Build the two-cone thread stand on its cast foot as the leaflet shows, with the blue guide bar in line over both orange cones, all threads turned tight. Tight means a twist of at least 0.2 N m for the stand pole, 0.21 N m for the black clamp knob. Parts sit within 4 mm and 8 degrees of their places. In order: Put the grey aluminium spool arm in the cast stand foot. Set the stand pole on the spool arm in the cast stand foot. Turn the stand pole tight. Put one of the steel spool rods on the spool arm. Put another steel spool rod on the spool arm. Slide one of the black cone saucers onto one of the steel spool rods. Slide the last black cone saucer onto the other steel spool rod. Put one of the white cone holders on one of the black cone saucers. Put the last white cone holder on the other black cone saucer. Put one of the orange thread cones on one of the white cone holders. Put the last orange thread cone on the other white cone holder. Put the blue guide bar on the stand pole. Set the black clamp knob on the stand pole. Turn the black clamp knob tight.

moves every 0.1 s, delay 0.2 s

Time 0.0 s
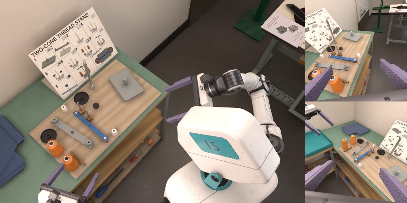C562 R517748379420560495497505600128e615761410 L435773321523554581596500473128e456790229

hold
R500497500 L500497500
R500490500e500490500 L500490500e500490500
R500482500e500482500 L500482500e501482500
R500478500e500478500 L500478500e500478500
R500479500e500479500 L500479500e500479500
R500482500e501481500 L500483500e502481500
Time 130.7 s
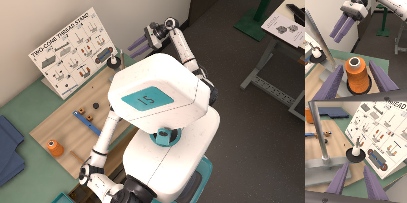C562 R473804486421557477472500596042e557790438 L483799438522558579597500474070e444789320

hold
R507492495500499500540 L498493492
R515484488 L495486483
R520478482501498500500 L491481476
R522476477500497500500e526497496 L488478473499499500500
R521473470500497500500e534493496 L484475470498499501500
R519471462500496500500e532494494 L480471469498499501500
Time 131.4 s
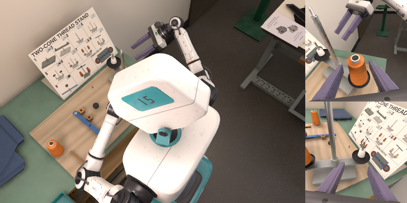C562 R481795479422557476470499595082e565790436 L480791428521558579597499475070e439788314

R513473455499495500500 L478469468497499501500
R505478453499495500500e518500492 L476470468497499501500
R496484451499495500500e517498493 L476471467497499500500
R489488449499494500500e508501494 L476472466497499500500
R481493450499494501500 L476474465497500501500
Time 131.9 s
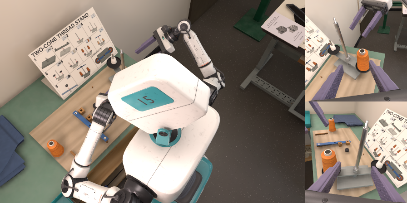C562 R486782455424558470463499593082e578789432 L468775410519561577597500477070e428781307

R476499452499494501500 L475476464497500501500
R472502455499494500500 L475479462498499501500
R470504457499494500500 L475481460498499500500e488491472
R467506459500494501500 L475485459498499500500e491494468
R465508461500494501500 L475489459e493495463
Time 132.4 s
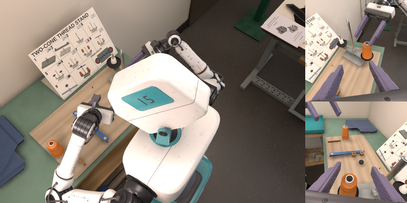C562 R474781431428558463454500589082e576790431 L456763391517564575598501478070e420774297

R464509462500494501500 L474493458499499500500e497497458
R463510463500495500500e466510499 L473497457e501500455
R462511465500496500500 L473500457499500500500
R461512466500496501500 L473503458499500500500
R460513467500497501500 L474505460
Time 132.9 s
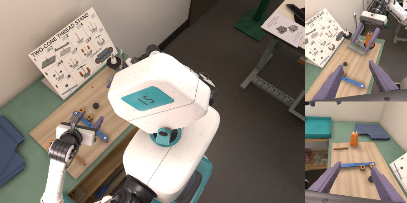C562 R455786410432558455445500584082e562794433 L442759368515565574598500480070e418773276

R460513468500498500500 L475507463500499500500e519506459
R460513469500498500500e462509484 L477509467e519507467
R459514469e463508481 L480509471e518505473
R458514470e465505481 L483508476e515504479
R458514470e466503480 L486508481e512504485
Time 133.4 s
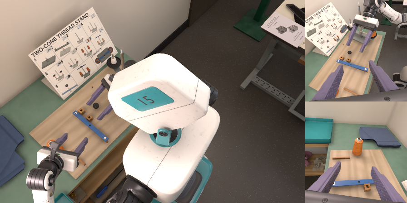C562 R432794389434558451440500580082e537799425 L428762346514565574598501480070e429776249

R458514471500502500500e467502478 L491505489
R458514472500503500500e469500477
R459513473501503501500e471499477
R462513475501503501500e473498478
R466511478500503500500e477497480
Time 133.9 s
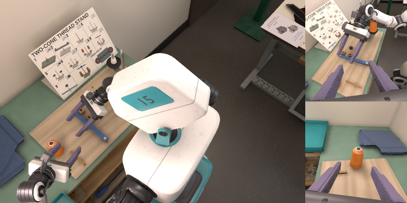C562 R411801375434558452442501582082e523800416 L424764341515565574598500480070e432777245

R471509481500503500500
R476507485
R481506488501502501500
R489504494
hold
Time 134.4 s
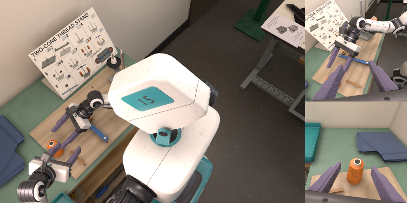C562 R395806363431557456446500584082e509797405 L424764341514566574598501480070e432777245

hold
R500500500
R499501500
R495507498
R492513495
R489517493
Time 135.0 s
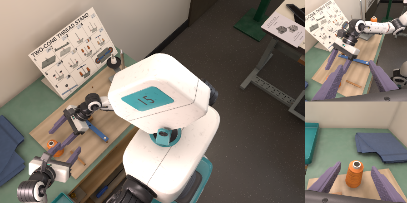C562 R393807363431557456446500584082e508797404 L424764341514566574598501480070e432777245

R489519493
R490517494
R491514495
R493511497
R495508498
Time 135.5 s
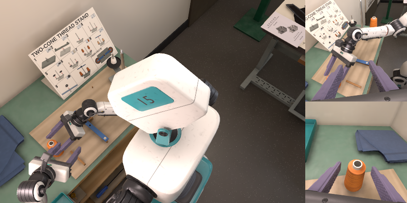C562 R388816359431557456446500584082e506797401 L424764341514566574598500480070e432777245

R498504498
R499501499
hold
R500500500500501500460
R500500500500501500460
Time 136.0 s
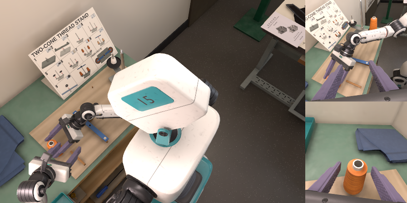C562 R386819358431557456446500584082e505796400 L424764341514566574598501480070e432777245

R500500500500500500460
hold
R500500501500500500460
R500500500500500499478
hold
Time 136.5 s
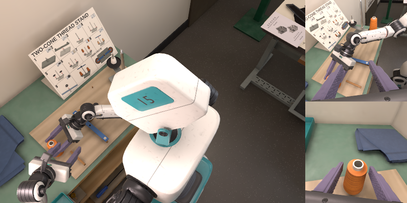C562 R386819358430557457447500585050e505796399 L424764341514566574598500480070e432777245

R500500500
hold
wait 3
R500491500
R501481501e498498499
R503473506500502501500
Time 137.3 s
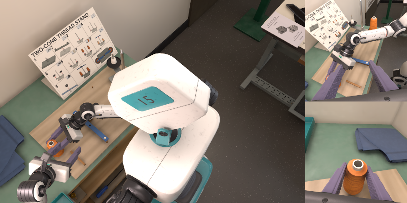C562 R386818358431558457447500585050e505796400 L424764341514566574598500480070e432777245

R507470512500504500500
R512468522500505500500
R516466529499506500500
R518468534499506500500
R519469538500506500500e509500517
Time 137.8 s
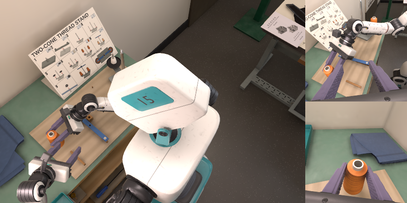C562 R391801367428557462454500589050e506795404 L424764341515566574598500480070e432777245

R520471540500506500500
R520473541500506500500
R520474542500506500500
R520475542500505500500
R520476543500504500500e508494521
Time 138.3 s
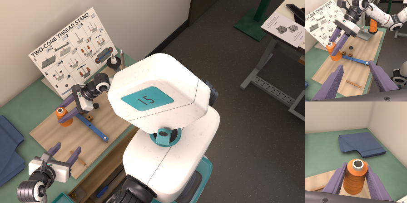C562 R401787387424557470463500593050e511795413 L424764341515566574598500480070e432777245

R520478544500503500500e508493520
R520479545500503500500e510492521
R521480545500503500500e511490522
R522482545500502500500e512490522
R522484545500502500500e513490521
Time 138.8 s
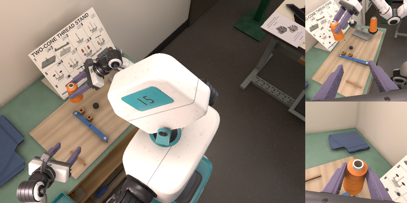C562 R413774414422557476471500596050e517790427 L424764341515566574598500480070e432777245

R522486545e514489520
R522487545501501500500e514489519
R522489546e514489518
R523491547500501500500e515489517
R524493547e516489515
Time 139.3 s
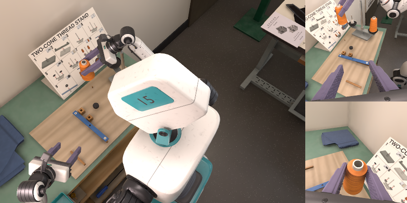C562 R425766439421557478473500596050e525784438 L424764341514566574598500480070e432777245

R524496546e516490514
R524500545e516491512
R524504543e516493510
R523508538500501499500e516495508
R520512532e514498505
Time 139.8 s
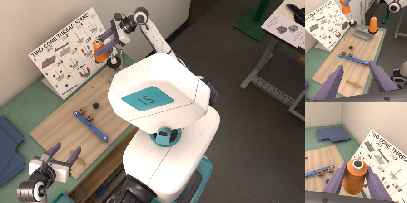C562 R437764462421557478473500596050e532780444 L424764341514566574598500480070e432777245

R516515525501501500500
R512516519
R507516510
R504514504
R501509501
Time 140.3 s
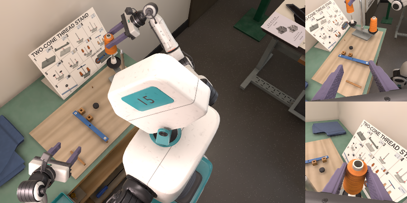C562 R447773477421557479474500597050e540780447 L424764341514566574598500480070e432777245

hold
hold
hold
R500508499
R499517499
R499525500
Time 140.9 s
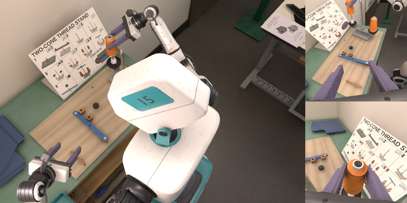C562 R447775477421557479474500597050e541781446 L424764341514566574598500480070e432777245

R500528500e503512490
R500529500e502512489
R500527500
R500523500
R500518500
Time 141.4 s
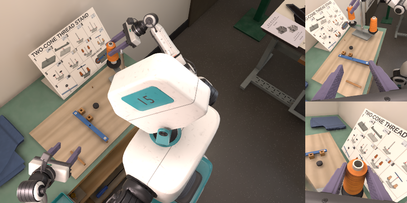C562 R447788477421557479474500597050e543786441 L424764341514566574598500480070e432777245

R500514500
R500510500500500500520
hold
R500501500
hold
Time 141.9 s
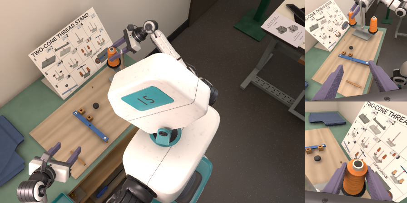C562 R447798477421557479474500597050e545789439 L424764341514566574598500480070e432777245

hold
hold
hold
hold
Re505497503
Re516491510
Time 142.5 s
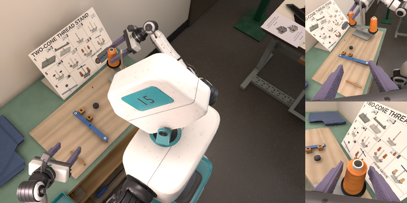C562 R447798477421557479474500597070e545789439 L424764341514566574598500480070e432777245

Re525484515
Re526480517
Re524478516
Re521477515
Re518476514
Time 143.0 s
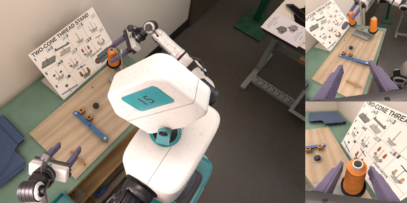C562 R446798477421558479474500597070e556781446 L424764341514566574598500480070e432777245

Re516475513
Re514474512
Re511475511
Re508476510
Re505479508
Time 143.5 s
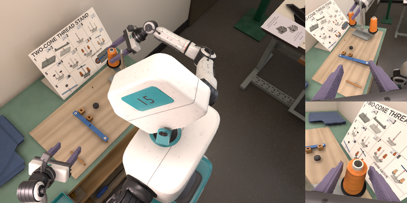C562 R446798477421557479474500597070e563769452 L424764341514566574598501480070e432777245

hold
hold
hold
R500488500
R500475499
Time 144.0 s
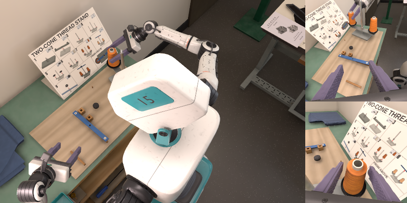C562 R447798477421557479474500597070e566761455 L424764341514566574598501480070e432777245

R499465498500502498500
R496461496500504496478
R495456492501506495500
R494453488501508493500
R494453483501510493500
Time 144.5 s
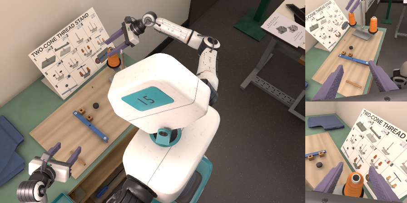C562 R445779475423561484480500598070e565754458 L424764341514566574598500480070e432777245

R494456478501511493500
R495459472500511493500
R496463467499512494500
R497471461499513494500
R497477457499514494500
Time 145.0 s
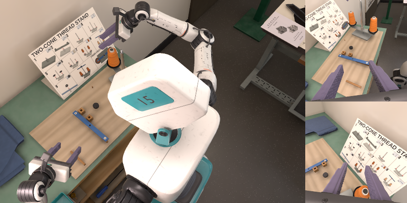C562 R442756462430571500501500600048e554746461 L424764341514566574598500480070e432777245

R497487453499515495500
R497498451499515496500
R497509451499515497500
R498516452499515498500e458495491
R497523455498515498500e462489490
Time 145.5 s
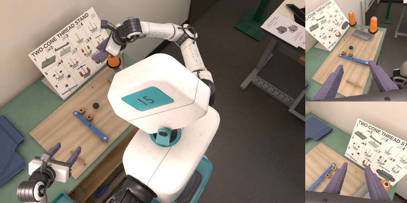C562 R441750439438577517526500597048e538741461 L424764341514566574598501480070e432777245

R497529458498515499500e467482490
R496535462499514500500e469480488
R496538465500512500500e468480485
R495540468500511501500e467487483
R494542470500510501500e465494479
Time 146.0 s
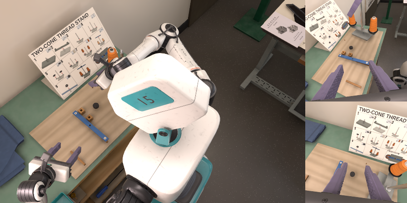C562 R439767413447578534553500585048e514732453 L424764341514566574598501480070e432777245

R494544473500508502500e468501479 L500500500
R493545476501506502500e469505476
R492546478502504503500e472509477
R491547479502502503500e475516476 Le499502501
R490545482502501503500e477512475
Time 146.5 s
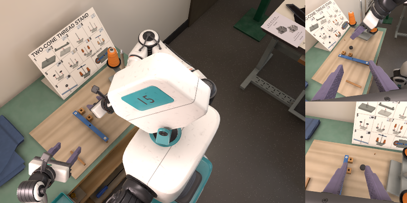C562 R436792399449574543565500576048e495732440 L424765341514566574598501480070e432777245

R490542486502500503500e481514476
R491538489502500503500e487520482
R492533491501499503500e492520487
R493527494501499502500e494515489
R495521496501499502500e496513491
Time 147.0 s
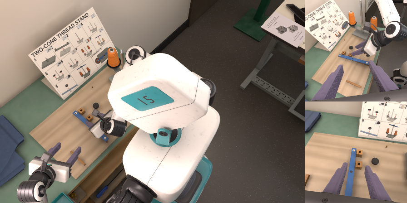C562 R430814392445569547566501575048e486742428 L424765341514566574598501480070e432777245

R497512498501499501500
R499504499
hold
hold
R497509504
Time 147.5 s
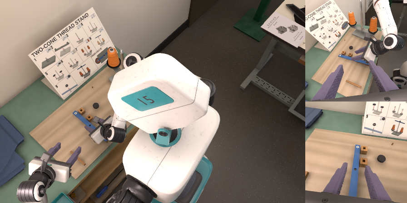C562 R429820390444568548565501576048e485746425 L424764341514566574598500480070e432777245

R493518507
R492521508
R492519506500499500500
R494516505
R495511504
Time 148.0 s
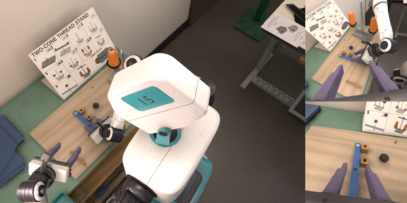C562 R426829393444568548565500576048e486750425 L424764341514566574598500480070e432777245

R498506502
hold
R500500500
R500500500500500500461
hold
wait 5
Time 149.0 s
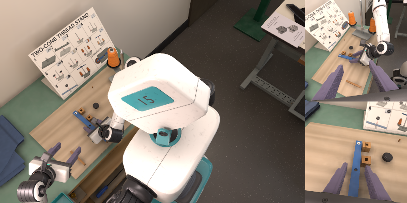C562 R424832394444568547565500576048e486752425 L424764341514566574598500480070e432777245

hold
hold
hold
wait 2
R500491500
R500482501
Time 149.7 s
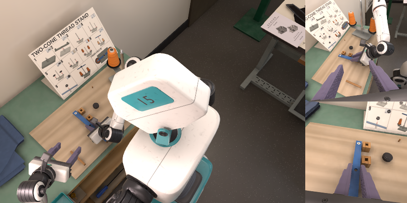C562 R424832394444568547565500576022e486752425 L424764341514566574598500480070e432777245

R501474503500502500500
R502468507501504500500e500480506
R506463512501505500500e503477510
R509459517500505500500e508476515
R512457521500505500500e511473517
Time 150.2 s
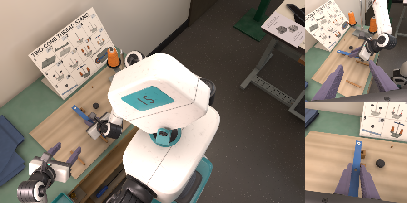C562 R426817397446568550568500573022e487743429 L424764341515566574598500480070e432777245

R514457523501505500500
R515457524501505500500
R516458526501504501500
R517459527501504501500
R518460527501503501500
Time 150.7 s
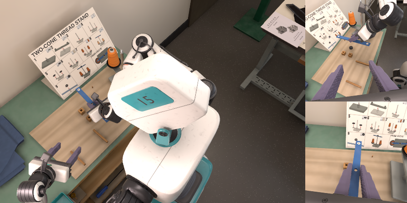C562 R433793410450567554574500568022e496728440 L424764341515566574598500480070e432777245

R518461528502503500500
R518462530502503501500e533477518
R517463531502503501500e535480517
R517464531501503501500e537483515
R517468531501503501500
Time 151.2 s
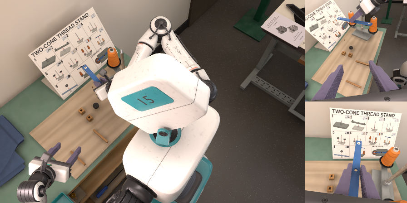C562 R442774425451565558577500564022e510719449 L424764341515566574598500480070e432777245

R515471530502503501500
R513476528502503501500
R511480526502503501500
R509484523502503501500
R507488518
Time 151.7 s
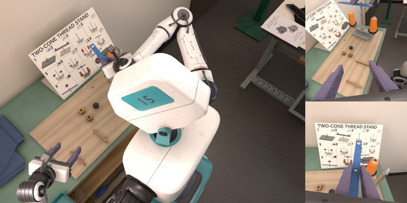C562 R451758441453563562580501560022e529713456 L424764341515566574598500480070e432777245

R503494510
R501498503
R500500500500501500500
hold
hold
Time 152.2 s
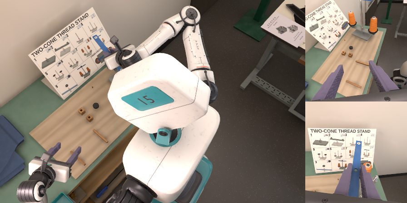C562 R453754447454562564581500559022e537713458 L424764341514566574598500480070e432777245

hold
R508501505
R516502511
R520502513
R519502513501500500500e527505503
R517502511e525505502
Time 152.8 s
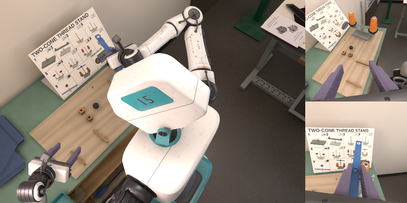C562 R456754450454562564581500558022e541714459 L424765341514566574598500480070e432777245

R515502509e521505501
R511501508
R508501506
R505503503
R502505501
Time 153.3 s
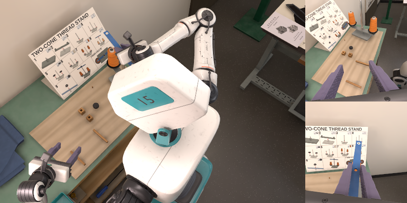C562 R465755456454561564581500558022e555718460 L424764341514566574598500480070e432777245

R500505500
R500505500
R500504500
hold
hold
